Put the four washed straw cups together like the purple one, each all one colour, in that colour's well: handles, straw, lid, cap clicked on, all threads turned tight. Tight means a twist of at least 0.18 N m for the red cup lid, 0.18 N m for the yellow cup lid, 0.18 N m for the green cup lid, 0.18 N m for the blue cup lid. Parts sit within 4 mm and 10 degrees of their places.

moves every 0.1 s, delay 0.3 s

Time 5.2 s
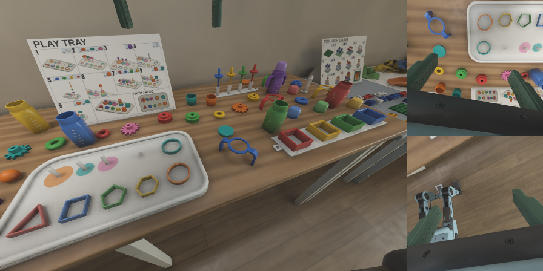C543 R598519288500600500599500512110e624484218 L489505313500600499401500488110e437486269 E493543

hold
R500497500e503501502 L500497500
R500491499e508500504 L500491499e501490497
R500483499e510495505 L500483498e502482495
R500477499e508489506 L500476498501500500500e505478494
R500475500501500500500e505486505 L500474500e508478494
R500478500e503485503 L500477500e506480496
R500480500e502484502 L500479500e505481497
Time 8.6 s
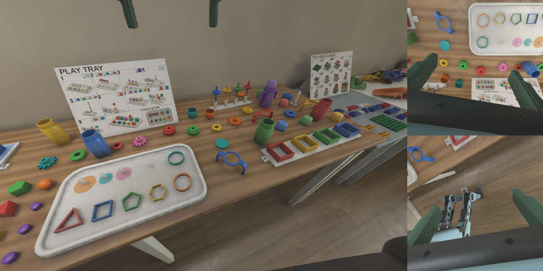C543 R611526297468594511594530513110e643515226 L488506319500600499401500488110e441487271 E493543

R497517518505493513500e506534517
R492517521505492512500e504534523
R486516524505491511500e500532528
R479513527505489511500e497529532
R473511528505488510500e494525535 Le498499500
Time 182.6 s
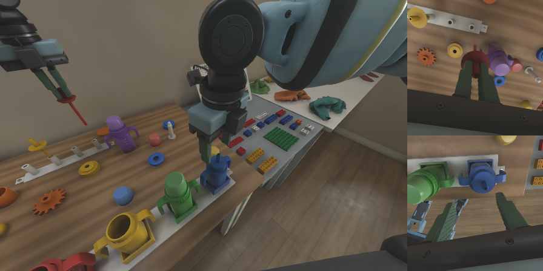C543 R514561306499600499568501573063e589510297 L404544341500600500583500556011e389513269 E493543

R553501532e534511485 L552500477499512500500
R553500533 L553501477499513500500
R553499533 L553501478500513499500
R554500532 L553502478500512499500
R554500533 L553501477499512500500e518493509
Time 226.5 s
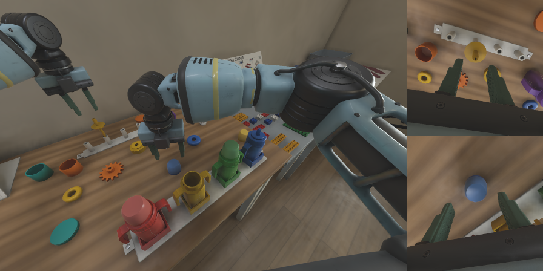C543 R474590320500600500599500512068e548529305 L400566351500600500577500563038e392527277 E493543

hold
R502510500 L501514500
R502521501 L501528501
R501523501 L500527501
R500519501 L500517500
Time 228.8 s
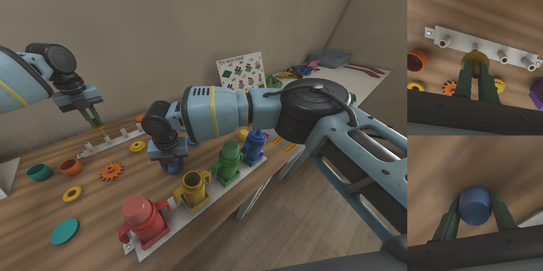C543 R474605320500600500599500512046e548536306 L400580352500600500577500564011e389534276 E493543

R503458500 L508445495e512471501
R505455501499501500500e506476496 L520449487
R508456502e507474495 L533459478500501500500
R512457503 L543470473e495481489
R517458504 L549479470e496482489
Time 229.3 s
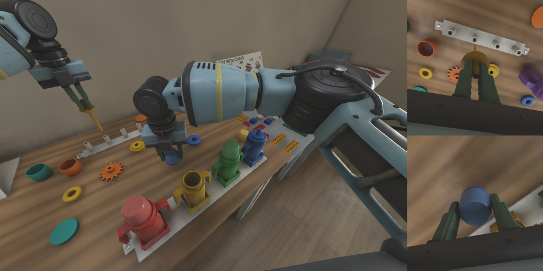C543 R476585321500600500599500512046e550526305 L404555349500600500577500564011e393521276 E493543

R523462506 L552486468e497487491
R528466507 L552492467499501499500e500492496
R533472508500500499500 L553495468e504493500
R538479509 L553497468500501499500e507493502
R541486511 L554499467500501500500e511492504
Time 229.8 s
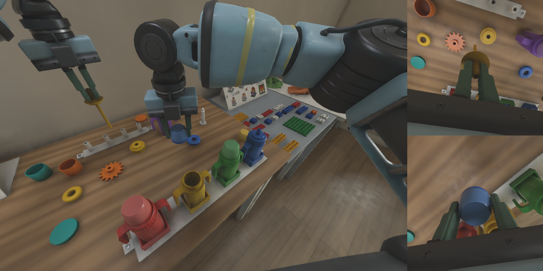C543 R486563323499600500599501512046e560514303 L430544333500600500578500562011e391513271 E493543

R543492511 L554501468e515493507
R544497511 L553501468499501499500e518492508
R544500511 L553502468e522490508
R544502511 L553503468
R544502511 L553503468500501500500
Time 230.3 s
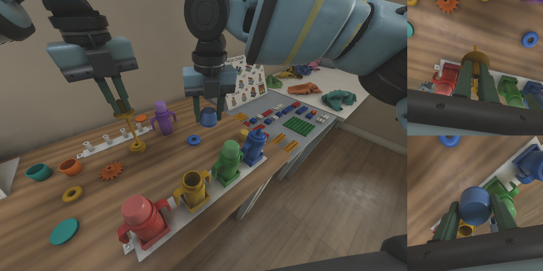C543 R509556329500600500599500512046e579512301 L460543315500600501579500561011e398509274 E493543

R541504510 L549504470
R537505509 L544507473e529491507
R527507507 L533510479e522494505
R517508505 L521510486e515498504
R508506503 L510506494
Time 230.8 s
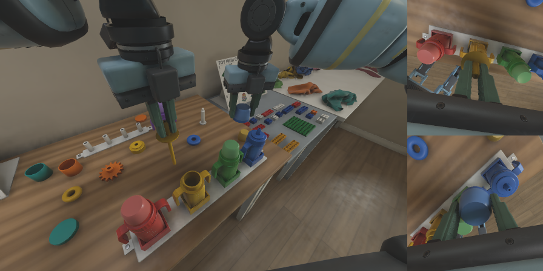C543 R532558334500600500599500512046e597517296 L487545298500600501580500560011e414503278 E493543

L503502499
hold
hold
L500512501
L501525501499501499500
R499500500499500500500 L501533501
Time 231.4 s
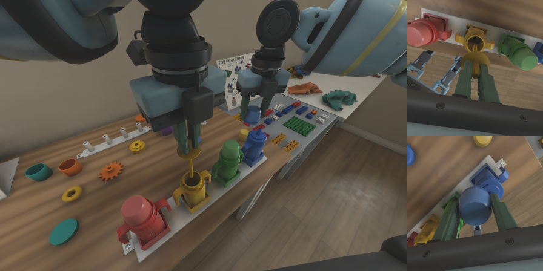C543 R537560335500600500599500512046e600518295 L493548294500600500580500560011e418503279 E493543

L500537501500500500500e498515507
R500500500 L500539500e499513506
L500536500
L500528500
L500518500
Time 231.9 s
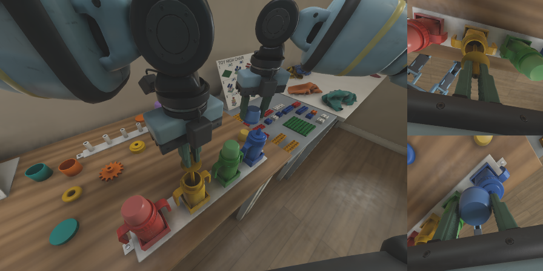C543 R536560335500600499599500512046e600518296 L493564295500600500580500560011e417511283 E493543

L500510500
L500506500
hold
hold
L501501500500500500519
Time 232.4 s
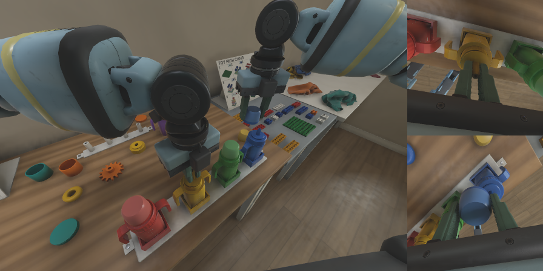C543 R537560335500600499599500512046e600519296 L493576295500600500580500560011e417516285 E493543

hold
L500500500
hold
L500497500
R503500499500498500500 L500485500
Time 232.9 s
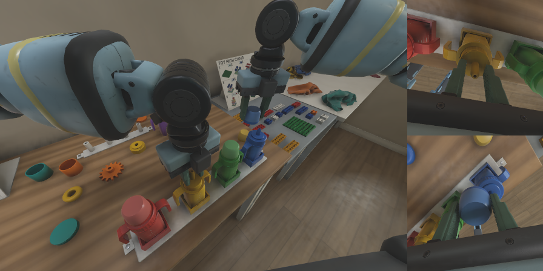C543 R537560335500600499599500512046e600518296 L493576295500600500580500560030e417516285 E493543

R507501497500496500500 L497472502500498500500e498484493
R510501496501494500500 L483474514500490500500
R512501495500493500500 L468483527500481500500
R512502496500492500500 L457492535500473500500
R511503496500492500500 L454497539500468500500
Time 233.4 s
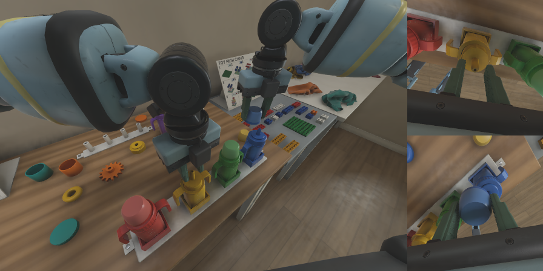C543 R539560335500600500599500516046e603519294 L492568296500600500578500562030e414512283 E493543

R509502497500495500500 L454500539500464500500e477501489
R506502498500497500500 L454500539500461500540e482499490
R503501499 L455501538500460500540e485501492
L455504538500459501540e488505495
L455509538500458501528e491506497
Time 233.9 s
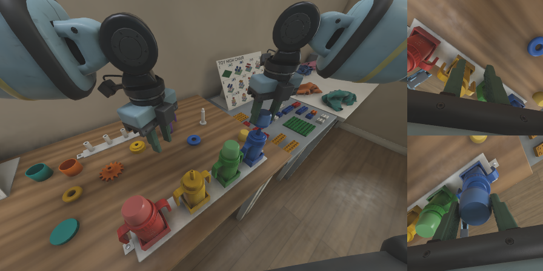C543 R544561332500600501596500528046e608521292 L468565316501600500531500595030e400513277 E493543

L457515537501460500500e494508500
L460525535501461500500e496513503
L465535530500464500500e498518506
L475542522500469500500e498519505
L484545515501474500500
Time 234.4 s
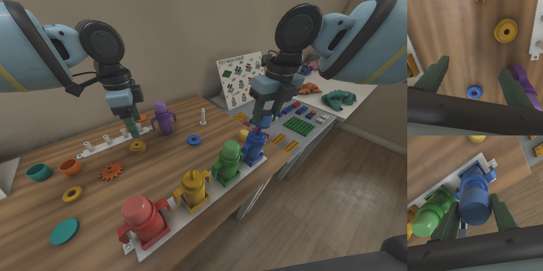C543 R545562332500600501596500529046e608521292 L444570336500600500455500589077e396517276 E493543

L492538507501481500500
R500500500 L497527503500488500500
L499514500
L500504500500499500500
hold
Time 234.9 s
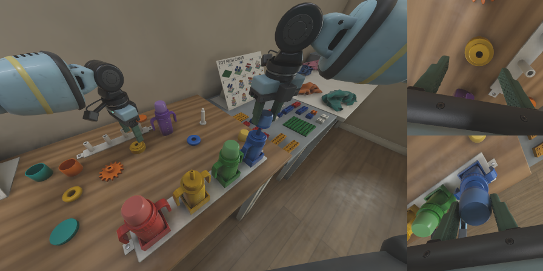C543 R545562332500600501596500529046e608521292 L433591345501600500418500557077e395527279 E493543

hold
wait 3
L501500499
hold
L500500500
hold
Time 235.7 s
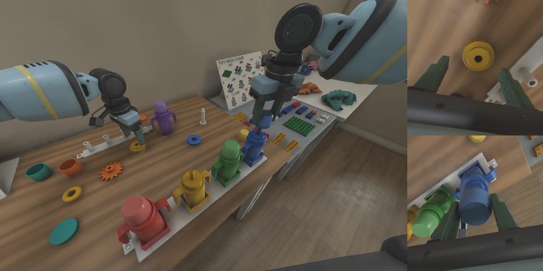C543 R545562332500600501596500529046e608521292 L433594345500600500416501555077e395528279 E493543

hold
R499515499 L497511501500500501500
R499528499499500499490 L494521502
R499527500 L496521502
R499516500e502504500 L498515502e500504501
R500510499 L500512500501500500500
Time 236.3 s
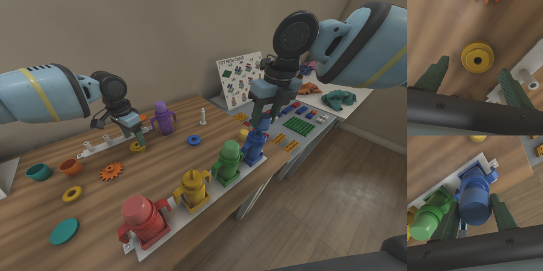C543 R544568332500600500596500528046e608524293 L432598345499600500417500555077e395530280 E493543

R501506499 L500511500
R500506500 L500509500
R500507501 L500505500500500500476
R500509500 L500502500
R500512500
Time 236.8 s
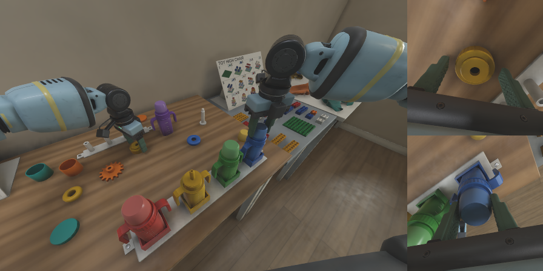C543 R544573332500600500596500528046e609526293 L432605346500600500416499555077e395533280 E493543

R500514500
R500516500499499500500
R500517500
R500515500
R500509500
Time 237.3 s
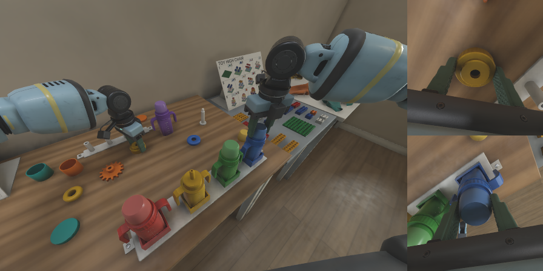C543 R544574333500600501596500529046e609526293 L432606346500600500417499555057e395533281 E493543

R500502500
R500500500
hold
hold
R500500499500500500516
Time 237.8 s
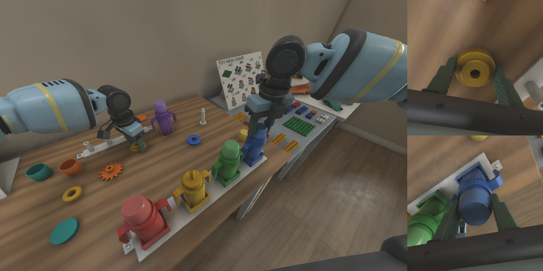C543 R544574332500600500596500529046e609526293 L432605346500600500417500555057e395533280 E493543

hold
R500500500
hold
R500497500 L501492500500499500500
R500492500 L501475500500498500500
R500486500 L502457498500495500500e500477495
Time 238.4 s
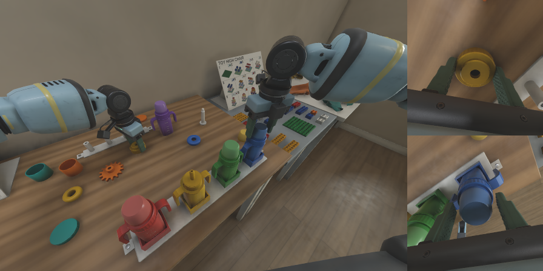C543 R544574332500600500596500529062e609526293 L432606346500600500417499555057e395533280 E493543

R500481500 L505444495500490500500e501470493
R500478500 L511438490500486500500e502469492
R500479500 L518439484499484500500e504469491
R502480504 L525445478499483500500e506469491
R506484509 L534454472499482500500e507472491
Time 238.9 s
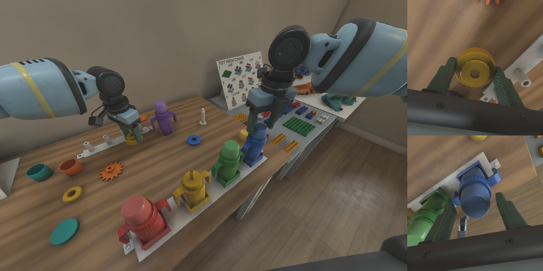C543 R544567332500600500596500529062e608523292 L433585344500600501411499545057e395521277 E493543

R508489511 L541466466500481500500e509473492
R507493510500501500500 L546477462500481500500e511475493
R504497506 L548487460499481499500e513480496
L551495458499480499500e515487500
L550501458500481499500e517493505
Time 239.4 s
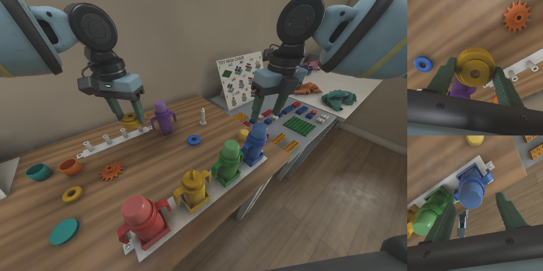C543 R547558336500600500596500529062e607520292 L451560330499600501401499513057e400505272 E493543

R501500500 L550504458500482500500e520496508
L549506460500484500500e524499511
L545510463499486499500e526498510
L536514471499489499500e524495506
L524517481500493499500
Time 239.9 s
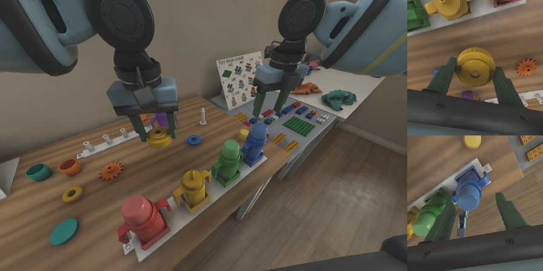C543 R548558337500600500596500529062e607520292 L479558307499600500403499477057e411500275 E493543

L513514490500496499500
L505507496
hold
hold
hold
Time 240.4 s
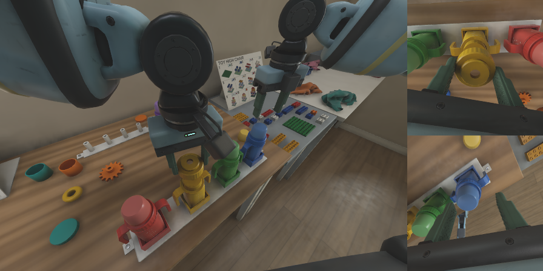C543 R548558337500600500596500529062e607520292 L493565295500600500407500463057e419499278 E493543

L499508501
L499517501500500500490
L499520501
L499518500
L500516500
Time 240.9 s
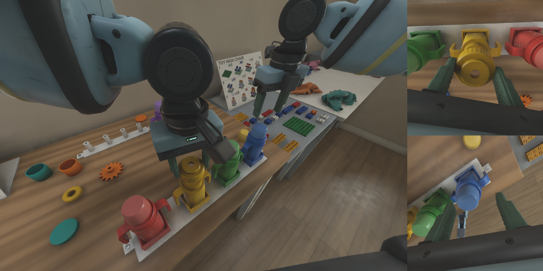C543 R548558337500600500596500529062e607520292 L493569295500600500407500463056e419501279 E493543

L500514499
L500511500
L500507500500502500500
L500504500500512500500
L500502500500525500500e499505502
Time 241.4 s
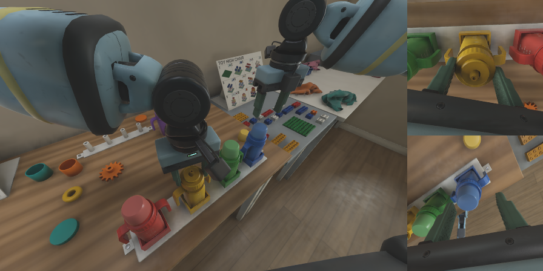C543 R548558337500600500596500529062e607520292 L493577295500600500407500463056e419505281 E493543

L500502501500540500500
L499502501500550500500
L499502501500554500500e495515506
L499502501500555500500
L499502501500555501500e498513505
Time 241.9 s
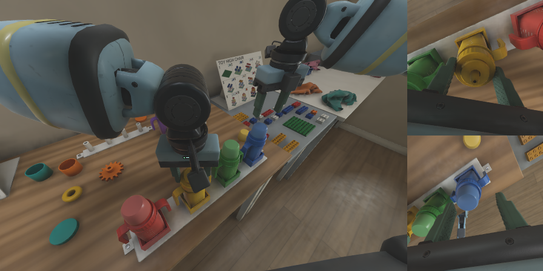C543 R548557337500600500596500529062e607520292 L493578295500600500402500518056e418509283 E493543

L499502501500555501500
L499502501500555501500e498512504
L499502501500555500500
L499502502501555501500
L499502502501555501500e500509503
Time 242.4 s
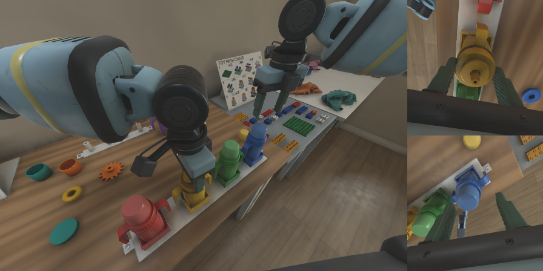C543 R548558337500600500596500529062e607520292 L493578295500600500465500594056e416516285 E493543

L499502502501555501500
L499502502501552501500
L499502502500539501500
L499502502500526500500
L499502502501520500500e498502500
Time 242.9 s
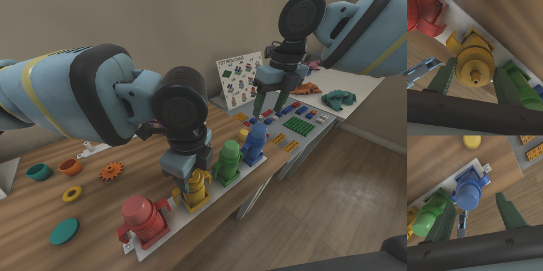C543 R548558337500600500596500529062e607520292 L493578295500600500561500579056e416523287 E493543

L499502501501519501500
L499502501501518501500
L499502502500520500500
L499502502500534501500e500504501
L500502502500548501500
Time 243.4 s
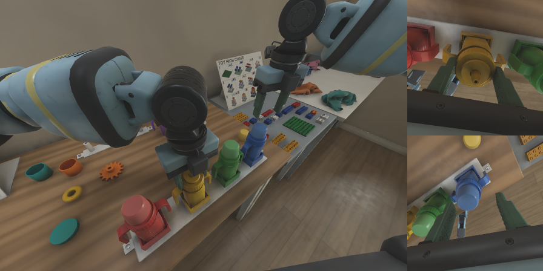C543 R548558337500600500596500529062e607520292 L492578295500600500588500548056e416525288 E493543

L500502501500553501500
L499502501501555501500e501508502
L499502501501555501500
L499502502501554501500
L499501502501546501500e500505501
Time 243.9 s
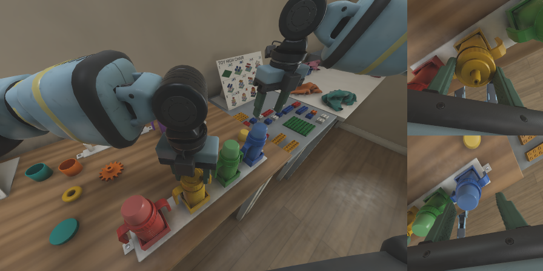C543 R548557337500600500596500529062e607520292 L493578295501600500594499467056e416529289 E493543

L499501502501536501500
L499500502501521501500
hold
hold
hold
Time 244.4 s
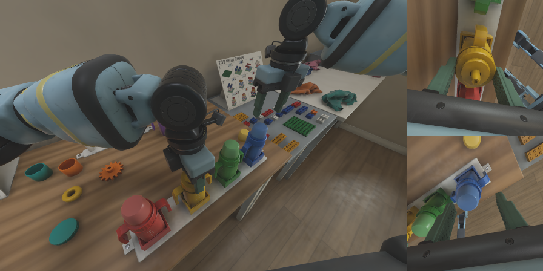C543 R548557337500600500596500529062e607520292 L493578295501600499547499412056e416532289 E493543

L499500502502500501512
hold
hold
hold
R499502507500498500506e496498502 L500499500500488500500
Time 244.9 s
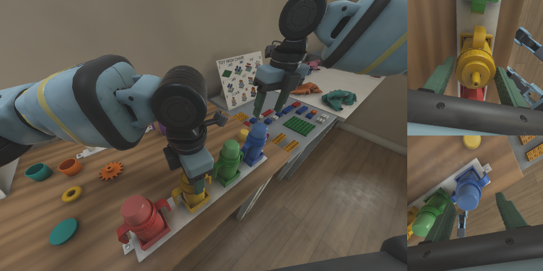C543 R548557337500600500596500529062e607520292 L493578295500600500546500411068e416532289 E493543

R496504520500495500500e488499507 L500499500500465500500
R494509533500490500500e479502513 L499499501500448500500
R493517542500485500500 L499500501500443500500
R494527541500482500500 L499500500500443499500e499492498
R495539531500481499500 L500500500500443499500
